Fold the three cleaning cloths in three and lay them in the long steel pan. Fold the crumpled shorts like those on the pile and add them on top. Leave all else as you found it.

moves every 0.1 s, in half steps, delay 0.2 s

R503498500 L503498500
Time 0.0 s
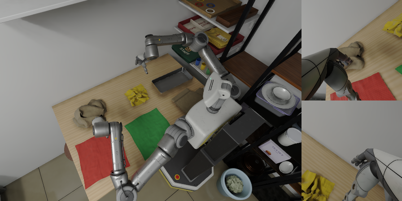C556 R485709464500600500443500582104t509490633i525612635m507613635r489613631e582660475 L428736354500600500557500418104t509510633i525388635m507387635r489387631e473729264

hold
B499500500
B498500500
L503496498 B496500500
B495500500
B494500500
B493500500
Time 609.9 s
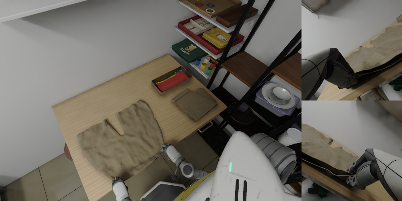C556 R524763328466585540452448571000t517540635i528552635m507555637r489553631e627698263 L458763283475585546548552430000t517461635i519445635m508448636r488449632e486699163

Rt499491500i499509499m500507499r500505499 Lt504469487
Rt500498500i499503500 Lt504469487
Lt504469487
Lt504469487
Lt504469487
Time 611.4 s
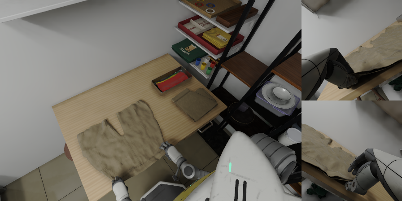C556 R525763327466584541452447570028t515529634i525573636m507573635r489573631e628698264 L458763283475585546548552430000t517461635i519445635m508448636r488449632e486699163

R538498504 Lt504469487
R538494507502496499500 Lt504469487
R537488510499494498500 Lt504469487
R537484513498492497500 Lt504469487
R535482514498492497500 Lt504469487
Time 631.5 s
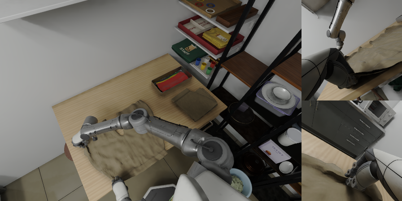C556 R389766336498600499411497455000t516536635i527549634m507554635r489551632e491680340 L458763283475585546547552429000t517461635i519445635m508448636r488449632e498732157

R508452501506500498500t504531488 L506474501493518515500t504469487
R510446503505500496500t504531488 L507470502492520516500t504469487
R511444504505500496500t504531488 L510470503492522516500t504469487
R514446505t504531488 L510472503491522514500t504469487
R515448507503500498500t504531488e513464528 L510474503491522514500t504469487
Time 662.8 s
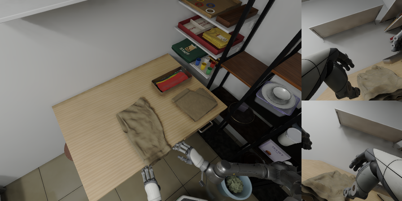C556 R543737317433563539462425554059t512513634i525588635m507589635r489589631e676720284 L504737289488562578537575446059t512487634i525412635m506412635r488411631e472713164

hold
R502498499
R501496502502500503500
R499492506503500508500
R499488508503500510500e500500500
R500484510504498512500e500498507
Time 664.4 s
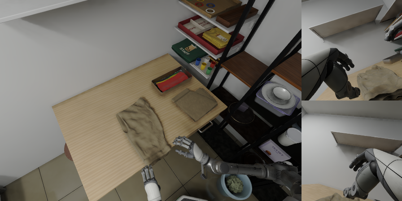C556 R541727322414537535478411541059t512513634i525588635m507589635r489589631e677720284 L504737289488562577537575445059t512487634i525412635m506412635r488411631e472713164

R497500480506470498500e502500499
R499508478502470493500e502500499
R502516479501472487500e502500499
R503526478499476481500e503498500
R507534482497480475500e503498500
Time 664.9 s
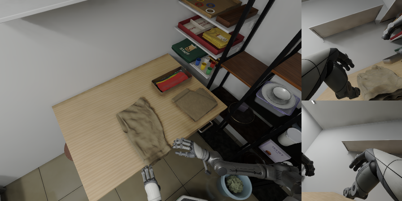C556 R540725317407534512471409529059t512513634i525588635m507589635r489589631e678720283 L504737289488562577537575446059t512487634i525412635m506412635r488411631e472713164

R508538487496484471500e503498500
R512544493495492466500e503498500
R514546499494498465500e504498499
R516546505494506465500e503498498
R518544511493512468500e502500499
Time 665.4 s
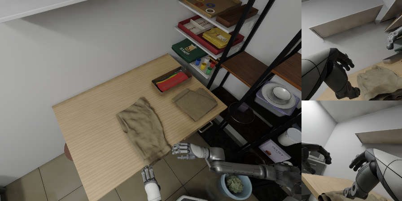C556 R542736312416555496446420525059t512513634i525588635m507589635r489589631e679719283 L504737289488562577537575445059t512487634i525412635m506412635r488411631e472713164

R520540517496518471500e503500498
R521536522498524477500e503500500
R521528525501528482500e502498499
R521522525502530486500e502498499
R519512526504530492500e503498498
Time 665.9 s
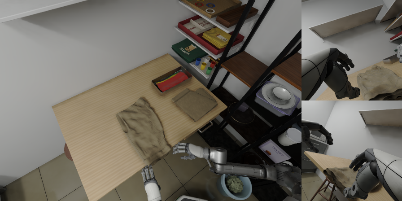C556 R547748317435576502430439536059t512513634i525588635m507589635r489589631e680719282 L504737289488562578537575446059t512487634i525412635m506412635r488411631e472713164

R518506524507528500500e503500500
R515500521508526504500e503500500
R513494515509524508500e502500499
R511490512509522513500e502498499
R509488506511518514500e502498499
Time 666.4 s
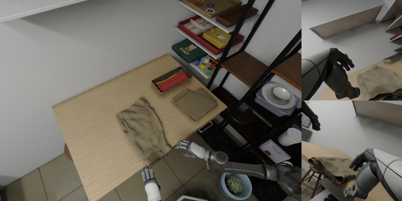C556 R552752324442579521438441551059t512513634i525588635m507589635r489589631e681719282 L504737289488562577537575445059t512487634i525412635m506412635r488411631e472713164

R507486502512514516500e501498502
R506484498510510517500e501500502
R504484495510506517500e501500502
R503486490509504516500
R502488489508502514500
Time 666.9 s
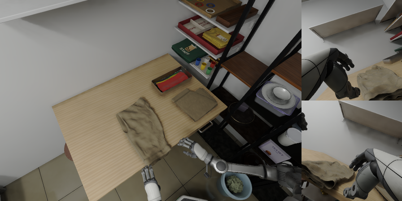C556 R554748327437568537455429554059t512513634i525588635m507589635r489589631e682718281 L504737289488562577537575445059t512487634i525412635m506412635r488411631e472713164

R502490489507500512500e501498502
R501490492506498511500e501498502
R501492492503498508500
R502494493502500506500
R502496496502500503500
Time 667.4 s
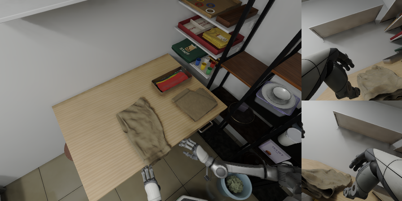C556 R554745325430558542464421550059t512513634i525588635m507589635r489589631e682718281 L504737289488562577537575446059t512487634i525412635m506412635r488411631e472713164

R500498497
hold
hold
R502500499
R500506500501500502500 L501504502501500502500
R500514503505500504500 L504510505504500502500
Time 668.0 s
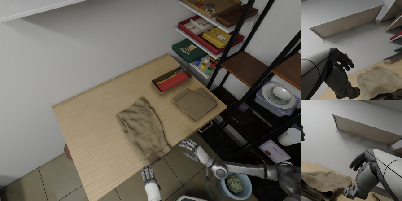C556 R554744324428555543467419548059t512513634i525588635m507589635r489589631e682718281 L504737289488562577537575446059t512487634i525412635m506412635r488411631e472713164

R496522505506498505500 L506518508507500502500
R495528506506498505500 L506524511508500504500
R494534509509500506500 L507528512509502506500
R492536509510500507500 L507530512509502506500
R492538509510500507500 L507534512510502507500
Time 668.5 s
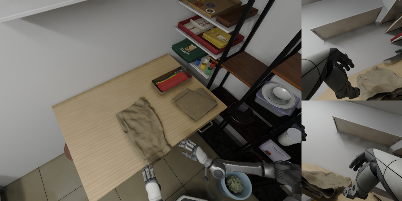C556 R553749325426550544469416545059t512513634i525588635m507589635r489589631e680718285 L505740291487559580536578449059t512487634i525412635m506412635r488411631e474715166

R492536509510500507500 L507534512512502506500
R493536510509498506500 L507534512513502508500
R493536510509498506500 L506534511513500508500
R493536510509500506500 L506536511512500509500
R492538509510500507500 L506536511513500508500
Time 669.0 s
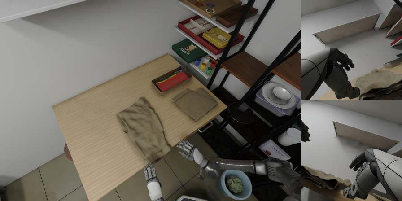C556 R551757328423541549475410537059t512513634i525588635m507589635r489589631e671720289 L506748294485550585531584456059t512487634i525412635m506412635r488411631e477718172

R493538510510500507500 L504538509516502511500
R492540509510500507500 L503542508519502513500
R489540508510498507500e438508523 L503544508519500513500
R489538508510498507500e425496550 L503542508517500513500
R486526515e423486561 L501534512510500507500
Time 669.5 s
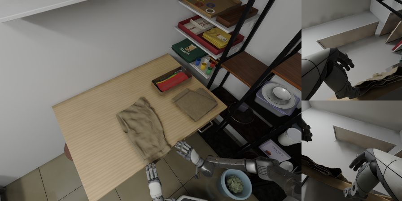C556 R549768331420531552482406527059t512513634i525588635m507589635r489589631e660724291 L507758298481534592521593470059t512487634i525412635m506412635r488411631e482722181

R481518519503502500500e429482555 L498528514505500504500
R475508516e440486539 L493518518
R472504509e451492524 L491510519
R470500497 L490502517
R469498485500500500500 L491500514
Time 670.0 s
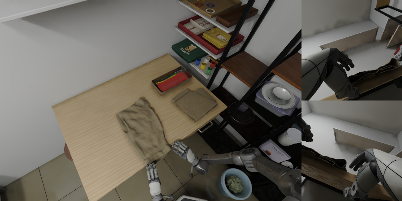C556 R544774335418525552485404522059t512513634i525588635m507589635r489589631e642722303 L507767302480524595515597479059t512487634i525412635m506412635r488411631e488726191

R472498479 L491500512
R471498477 L493498508
R475498479 L495498504
R480498483 L497498502
R489498488
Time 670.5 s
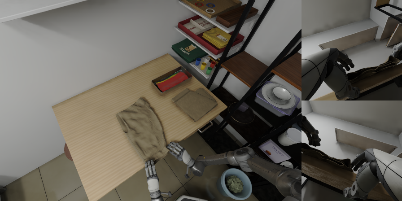C556 R536775332419525552485404522059t512513634i525588635m507589635r489589631e635722303 L504767306480525595515596478059t512487634i525412635m506412635r488411631e488725194

hold
hold
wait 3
R503494498
R508492497
R509488496
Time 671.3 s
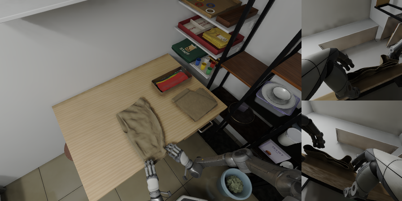C556 R533775330419525552485404522059t512513634i525589635m507589635r489589631e633723302 L504767306480525595515596478059t512487634i525412635m506412635r488411631e488725195

R510486493 L500498497
R510484493502500499500
R508484494 L499496498
R505484494
R502486496
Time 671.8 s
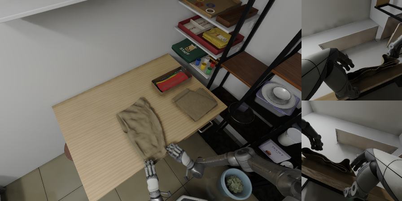C556 R535772329419525553485404522059t512513634i525589635m507589635r489589631e637722303 L504767306480525595515596478059t512487634i525412635m506412635r488411631e488725195

R499486496
R495486494 L500498500
R490488490
R486490488 L498498501
R483490487
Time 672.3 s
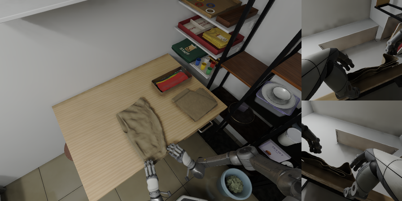C556 R536769328419525553484404522059t512513634i525589635m507589635r489589631e640721305 L504767306480525595515596478059t512487634i525412635m506412635r488411631e488725195

R482492486
R485494486 L500496500
R485496486
R483498490 L498498501
R481498491 L498498501
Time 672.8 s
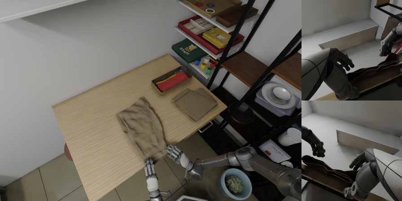C556 R531767325419525553484404522059t512513634i525589635m507589635r489589631e638722304 L503767307480525595515596478059t512487634i525412635m506412635r488411631e488725195

R485498493
R489496496 L498496501
R494490499 L498490501
R496484501499500498500 L498484501497502500500
R498480501 L498480501
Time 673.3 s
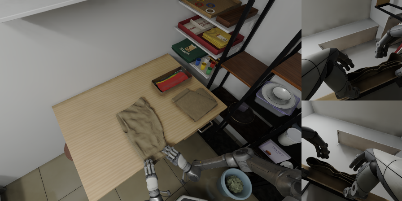C556 R527767324419525553484404522059t512513634i525589635m507589635r489589631e635722303 L503767307480525595515596478059t512487634i525412635m506412635r488411631e487725195

R500478503496500498500 L500478503496500498500
R498478504495500496500 L500478503495500496500
R498478504493500498500 L498480501494500495500
R496480505492500496500 L496482505494500495500
R495482506491500494500 L493482508494500495500
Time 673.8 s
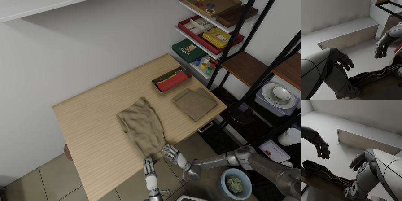C556 R526762324419528552482405525059t512513634i525589635m507589635r489589631e637721305 L502762308480528594517595475059t512487634i525412635m506412635r488411631e484723193

R494484509492500493500 L493484510492500496500
R492488513492500493500 L491486512491500494500
R491490514492500496500 L488488514492500493500t501495500
R488492511492500496500 L486490515494500495500t501492500
R489494513492500496500 L486492518495500496500t502490500
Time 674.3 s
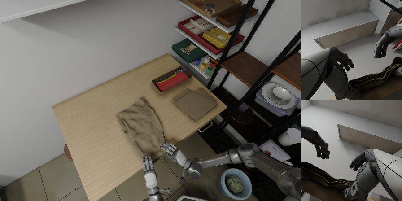C556 R525759327421536550477408532060t512512634i525589635m507589635r489589631e641718308 L501759310482537591522592467065t512493634i525412635m506412635r488411631e480721190

R491496512494500495500 L484494519496500498500t502487500
R493498510494500495500 L481494519497498500500t503484500
R494498509 L481496519500498500500t503482500
Lt503479500
Lt504477500
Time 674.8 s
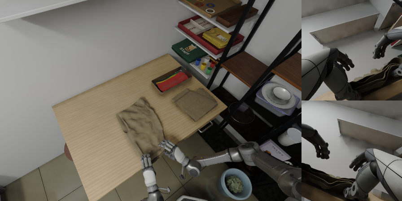C556 R522758329423543547474411538060t512513634i525589635m507589635r489589631e641717310 L500758312485545588527587460070t511497633i525412635m506412635r488411631e479720189

Lt504475499
Lt505473499
Lt505471498
L485496516t505469498
R497502500 Lt505468497
Lt506466497
Lt506465496
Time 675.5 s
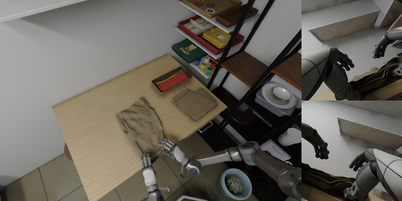C556 R522757330423543547473411538060t512513634i525589635m507589635r489589631e641717311 L500758312486547587529586458069t511496634i525412635m506412635r488411631e479720189

Rt500501499 Lt506463496
L485494516t507462495
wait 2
Rt500500501 L488492511t507462495
L492490506
L497486502
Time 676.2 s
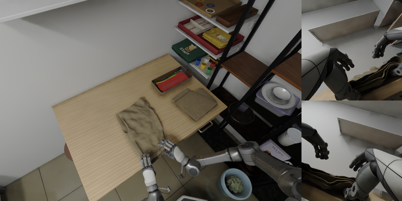C556 R522758330423543547473412538059t513513633i525589635m507589635r489589631e640717310 L500759312486548587529586457067t511494634i525412635m506412635r488411631e479720188

L498482501t506465495
L506490495t499504501
R503496498500500500500 L505490494t496523504
Lt496525504
R502498499 Lt497517502
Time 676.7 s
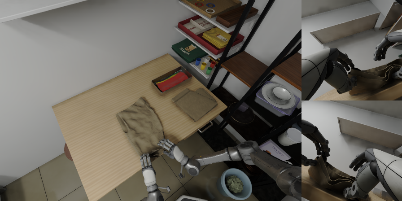C556 R521758331423544547473412538059t512513634i525589635m507589635r489589631e640717310 L499757312484545588527588461033t517461630i525412635m506412635r488411631e478720188

hold
L500498500
hold
Lt500501500
hold
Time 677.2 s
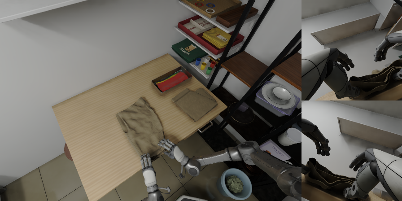C556 R522758330423544547473412538059t512513634i525589635m507589635r489589631e641717310 L500756311484544588527588461059t513486634i525412635m506412635r488411631e478720188

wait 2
R502500499t501503500i500496500m500496500r500496500 L504498495
R502502496t501504500i500495500m500495500r500495500 L504498492
R504504495t501505500i500495500m500495500r500495500 L506500488
R502504496t501504500i500495500m500495500r500495500 L507500485
R503504498t501504500i500495500m500495500r500495500 L508502484
R502502496t501504500i500495500m500495500r500495500 L509504486
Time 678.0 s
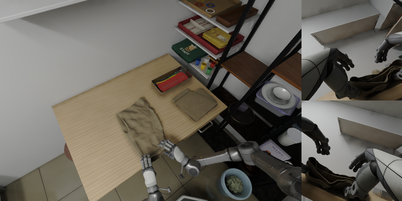C556 R522759330423544547473412538052t513516634i525584635m507584635r489585631e641717310 L500756310484544588527588461060t512487634i525412635m506412635r488411631e478720187

R502504496t501504500i500495500m500495500r500495500 L509508488
R502504496t501504500i500495500m500495500r500495500 L509510488
R503504498t501504500i500495500m500495500r500495500 L508512491
R503502498t501505500i500495500m500495500r500495500 L508514491
R502502496t501505500i500495500m500495500r500495500 L508516494
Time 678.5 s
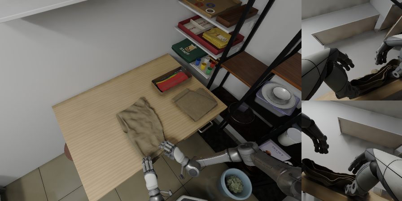C556 R522760329423544547473412538038t514522634i525576635m507576635r489577631e640717309 L502758307484544589527588461060t512487634i525412635m506412635r488411631e479721185

R502504496t501505500i500495500m500495500r500495500 L508516497
R502504496t501505500i500495500m500495500r500495500 L508514501
R503502498t501505500i500495500m500495500r500495500 L507512502
R502502496t501505500i500495500m500495500r500495500 L508510504
R502504496t501505500i500495500m500495500r500495500 L508508504
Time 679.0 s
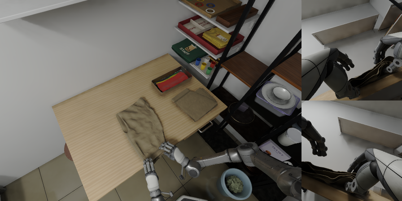C556 R523761329423544547473412538025t515528634i525569635m507569635r489570631e640718309 L504762306484544589527588461060t512487634i525412635m506412635r488411631e482722186

R502504496t501505500i500494500m500495500r500495500 L508506504
R502502496t501505500i500494500m500495500r500495500 L508504504
R502502496t501505500i500494500m500495500r500495500 L508500504
R502502496t501505500i500494500m500495500r500495500 L507498502
R503502498t501506500i500494499m500494500r500495500 L504498502
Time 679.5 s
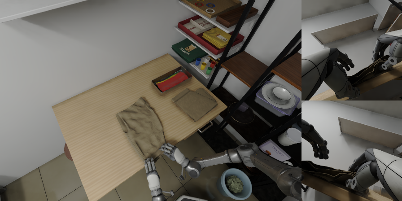C556 R523763328423544547473412538009t516536634i525560636m507561635r489561631e640718308 L506765308484544589527588461060t512487634i525412635m506412635r488411631e484723188

R502500499t501507499i500493498m500494499r500494500
Rt501505499i499496499m500498499r500495500
Rt502516495i497491497m499495497
Rt503526490i496486494m499492496
Rt504533486i495481492m499490495
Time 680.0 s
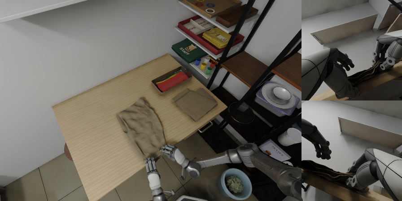C556 R523763328423544547473412538003t516537636i526555636m507556636r489553632e640718308 L507765308484544589527588461060t512487634i525412635m506412635r488411631e484724189

Rt504533486
Rt504532486m499490495
Rt504532486
Rt504533486
Rt504533486
Rt504533486
Rt504533486
R502496496t504532486
Rt504532486
Rt504533486
Rt504533486
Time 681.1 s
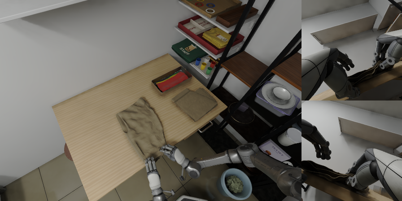C556 R523763328423544547473412538000t516539635i526554636m506555636r489552632e640718308 L507765308484544589527588461060t512487634i525412635m506412635r488411631e484724189

Rt504533486
Rt504533486 L500500497
Rt504532486m500490495 L499504498501500502500
R502498496t504532486 L497506500502500503500
R504498495t504533486 L497508500504500502500
R507500492t504533486 L497508500505500504500
R507498492t504533486 L496506501
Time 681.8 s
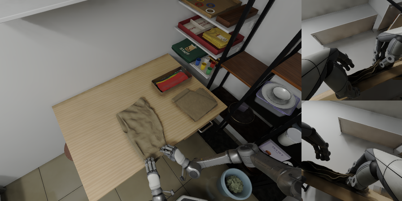C556 R524763328423544547473412538000t516539635i526554636m507555636r489552632e640719308 L506766308484543589526589462060t512487634i525412635m506412635r488411631e484724189

R507498490t504533486 L496504501504500502500
R509498488t504533486 L494502499504500502500
R509500488t504533486 L493500498505500504500
R509500488t504533486 L494500499
R509500486t504533486 L497500500502500503500
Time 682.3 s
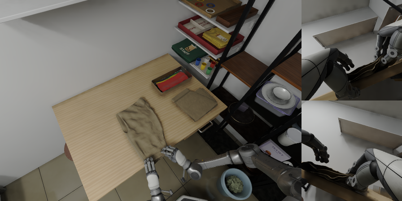C556 R525763326423544547473412538000t516539635i526554636m507555636r489552632e642719307 L504767309483539591524591466060t512487634i525412635m506412635r488411631e485724191

R509500486t504533486
R508500487t504533486 L499498498503500500500
R507500490t504533486 L500496497503500500500
R507500490t504533486 L502496499
R506500491t504533486 L502496499501500502500
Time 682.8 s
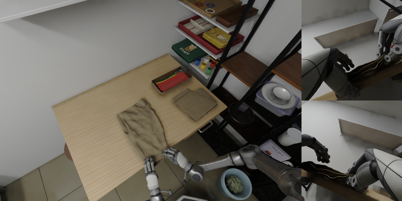C556 R527764323423544547473412538000t516539635i526554636m507556636r489552632e644720306 L503767309482536592522592468060t512487634i525412635m506412635r488411631e485724192

Rt504533486
R502498496t504533486
Rt504533486
Rt504533486
Rt504533486
Rt504533486 L502496499t501496500i500504500m500504500r500503500
Rt504533486 L500494497t501495500i500505500m500505500r500505500
Rt504533486 L502492496t501495500i500505500m500505500r500505500
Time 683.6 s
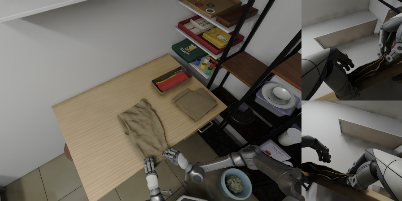C556 R528764321423544547473412538000t516539635i526554636m507556636r489552632e644720305 L504767309482535592521592469060t512487634i525412635m506412635r488411631e485724193

Rt504533486 L502492496t501496500i500505500m500505500r500505500
Rt504533486 L502494496t501496500i500504500m500505500r500505500
Rt504533486 L502494496t501496500i500504500m500505500r500505500
Rt504533486 L503494498t501496500i500504500m500505500r500505500
Rt504533486 L503494498t501496500i500504500m500505500r500505500
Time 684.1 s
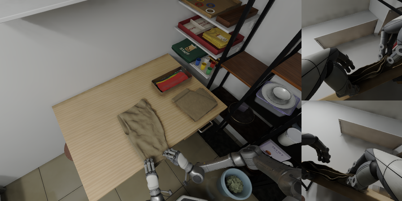C556 R528764321423544547473412538000t516539635i526554636m507556636r489552632e644720305 L504766308482535592521592468044t514480634i525420635m506420635r488419631e485724192

Rt504533486 Lt501496500i500504500m500505500r500505500
Rt504533486 L502498496t501496500i500504500m500505500r500505500
Rt504533486 L502498496t501496500i500504500m500505500r500505500
Rt504533486 Lt501496500i500504500m500505500r500505500
Rt504533486 L502498496t501496500i500504500m500505500r500505500
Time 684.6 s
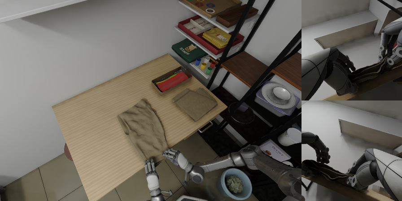C556 R528764321423544547473412538000t516539635i526554636m507556636r489552632e644720305 L504765308482535592521592468032t514474634i525426635m506428635r488427631e485724191

Rt504533486 L502498496t501496500i500504500m500505500r500505500
Rt504533486 Lt501496500i500504500m500505500r500505500
Rt504533486 Lt501496500i500504500m500505500r500505500
Rt504533486 Lt501496500i500504500m500505500r500505500
Rt504533486 Lt501495500i500504500m500505500r500505500
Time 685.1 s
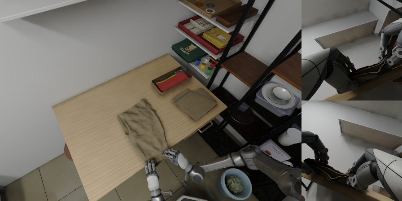C556 R528764321423544547473412538000t516539635i526554636m507556636r489552632e644720305 L505765307482535592521592469019t515469634i525432635m506436636r488435631e485724191

Rt504533486 Lt501495500i500504500m500505500r500505500
Rt504533486 Lt501495500i500504500m500506500r500505500
Rt504533486 Lt501495500i500505500m500506499r500505500
Rt504533486 Lt501495500i500505500m500506499r500506500
Rt504533486 Lt501494500i500505500m500506499r500505500
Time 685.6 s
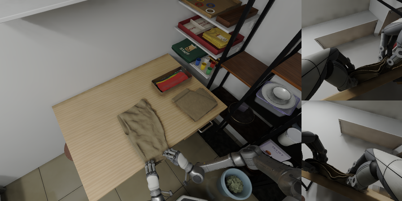C556 R528764321423544547473412538000t516539635i526554636m507556636r489552632e644720305 L504765307482535592521592469007t516463635i525438635m506443636r488443632e485724191

Rt504533486 Lt501493500i500505500
Rt504533486 Lt501497499i499506499
Rt504533486 Li499507499m500504498
Rt504533486 Lt502486496m500506497
Rt504533486 Lt503474492i498509496m499509495
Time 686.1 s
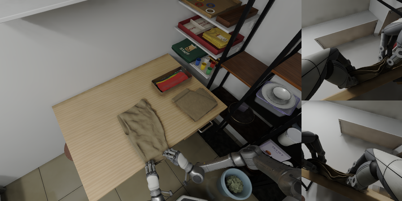C556 R528764321423544547473412538000t516539635i526554636m507556636r489552632e644720305 L505765307482535592521592469004t516464636i525444636m507445637r488447632e485724191

Rt504533486 Lt505465487i496514493m499511494
Rt504533486 Lt505464485i496515492m499512493
Rt504533486 Lt504465485m499513493
Rt504533486 Lt504466485
Rt504533486 Lt504466485i493513494
